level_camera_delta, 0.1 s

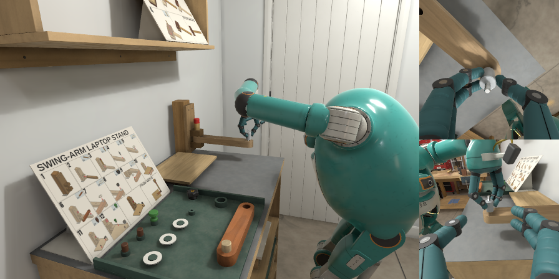R 224 333 1408, -34 17 -92, -94 0 35, 70, tips 0 -44 145, 12 42 147, -12 43 147. L 182 365 1292, -3 100 0, 95 2 32, 16, tips 0 17 145, 12 -16 146, -12 -16 146. Base. Camera 510, -1 29 96, 100 3 0

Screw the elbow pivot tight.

R500500500500500500501t500500500i500500500m500500500 L501500499499558500485t500489496i500508497m500509497 B500500500
